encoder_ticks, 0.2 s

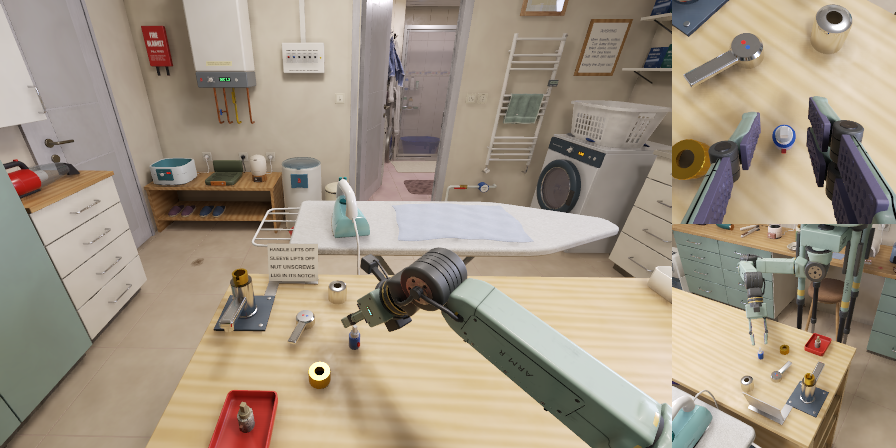R joints 79 86 -75 123 -90 66 8, 725 -35 93, 51 38 -77, 60 -80 0, 38. Torso joints 606. Camera 247 2 545, 89 2 -45, 2 -100 0
2946,3023,1197,3452,1018,2798,2141,38,606

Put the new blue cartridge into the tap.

2945,3011,1173,3456,990,2785,2150,38,606
